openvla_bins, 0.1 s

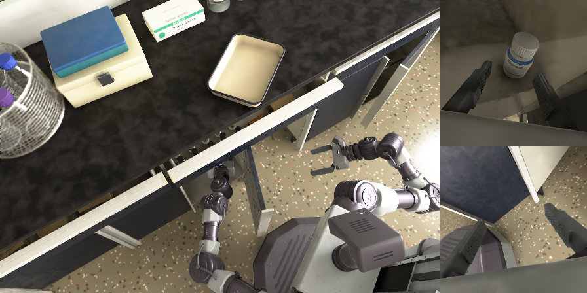R 400 67 1364, -79 27 55, 18 -76 63, 104. L 1 26 1414, -3 -61 79, 100 -9 -4, 72. Camera 1340, -7 -43 -90

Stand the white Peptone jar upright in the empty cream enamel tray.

128 128 128 128 128 128 255 129 128 128 128 128 128 176
